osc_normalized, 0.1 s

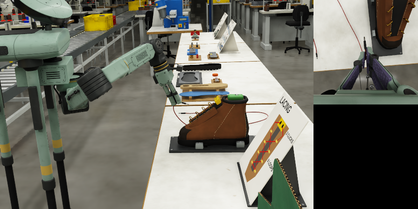R 656 -41 165, 35 -2 -93, -28 -96 -9, 3. Base. Camera 463 -1659 647, 7 95 -29, 100 -8 -5

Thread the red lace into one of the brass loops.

[-0.024, -0.056, 0.008, 0.112, -0.062, -0.228, 1.00, 0.000, 0.000, 0.000]
